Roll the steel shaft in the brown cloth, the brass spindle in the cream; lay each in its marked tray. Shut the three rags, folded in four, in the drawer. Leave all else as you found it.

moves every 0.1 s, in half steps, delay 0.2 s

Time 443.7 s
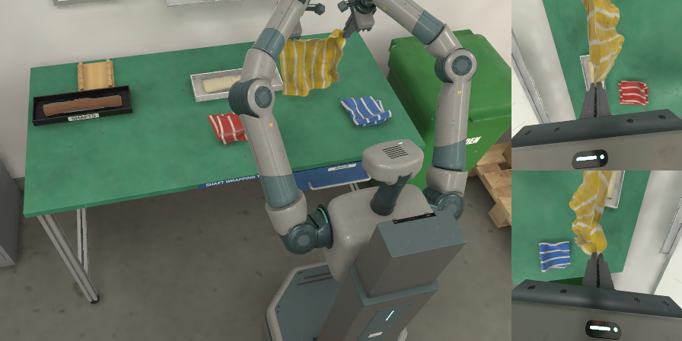C553 R589756594491591539478459589002e661731526 L531756580490591539522540411002e508726480

R485544550 L482544549506500502500e496522528
R491552531 L489554530
R496560513 L494560513
R502564492 L502564492
R507566477498500501500 L507566477499500498500
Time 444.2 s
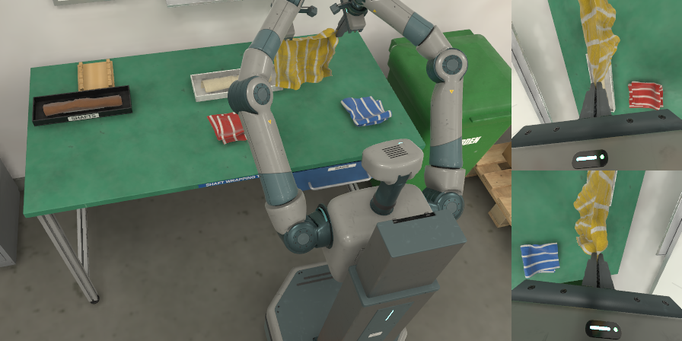C553 R586764603490590542478457587002e658735530 L528764589490590542522543412002e508730484

R509564461 L509564461496500499500
R512562451494500500500e543506504 L512560451494500498500
R514560446494500498500 L514558446494500498500
R515558442494500498500 L515558442494500498500
R517558442494500498500 L515558442494500498500e472500475
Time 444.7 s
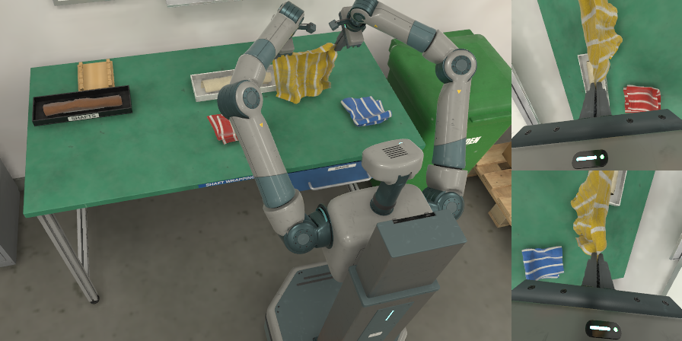C553 R588778597490591541478458588002e668738532 L529778583490591541522542412002e499731480

R515558442494500498500 L515560442494500498500e476502476
R515558442494500498500 L515558442494500498500e477502479
R516558440492498498500 L516558440492500498500e477504481
R516558440 L516556440e476504483
R516558440492500500500 L516558438492500498500e478504483
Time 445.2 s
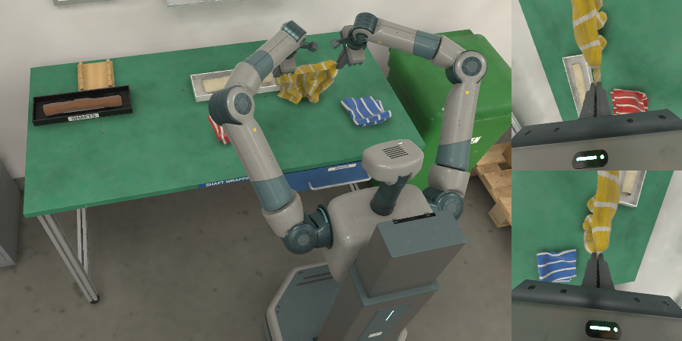C553 R590789588491592538478461589002e675738532 L532789573490592538522539411002e495731475

R516558440492500500500 L516558440492500498500e474512488
R516556440492500500500 L516556440492500498500e465524498
R516556440492500498500 L516556440492500498500e465528500
R516556440 L516556438492500498500
R516556438492500498500 L514556437
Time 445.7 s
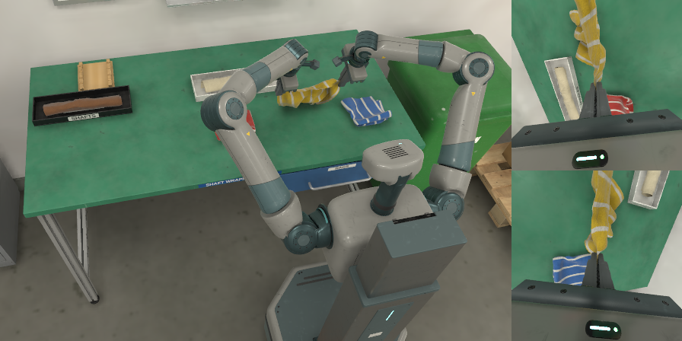C553 R593800576491594534478465591002e681739532 L535800562492594534522535409002e490732471

R516556438 L516554438492500498500
R517554436492500498500 L516554438492500498500
R516554438492500498500 L516554438490500497500
R517552436490500497500e509508505 L517554436490500497500e489506495
R517552434488500497500e509508505 L515552434490500497500e491504495
